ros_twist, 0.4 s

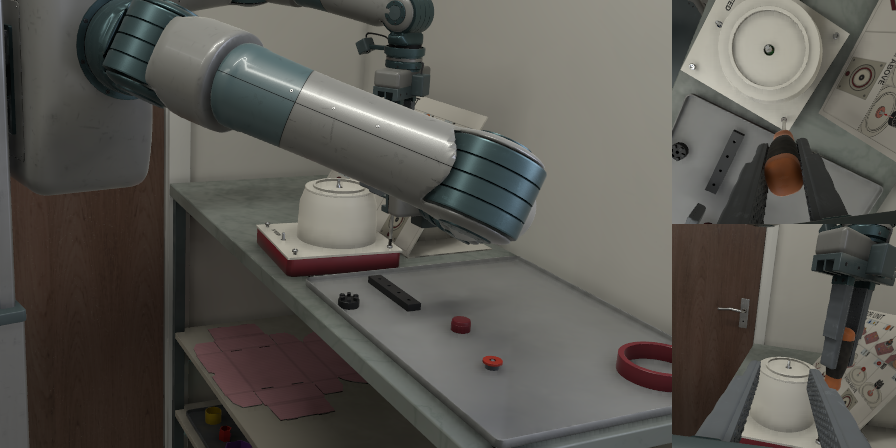R 520 -138 198, 19 98 -5, 98 -19 0, 50. L 622 -50 196, 0 0 -100, 91 41 0, 29. Base. Camera -430 -1273 554, 58 76 -28, 81 -59 5

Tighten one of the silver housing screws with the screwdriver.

right_twist: {linear: {x: 0.000, y: 0.000, z: 0.000}, angular: {x: 0.00, y: 0.00, z: 0.00}}
right_gripper: {position: 0.050}
left_twist: {linear: {x: -0.003, y: 0.002, z: 0.000}, angular: {x: 0.00, y: 0.00, z: -1.99}}
left_gripper: {position: 0.019}
cmd_vel: {linear: {x: 0.000, y: 0.000}, angular: {z: 0.000}}
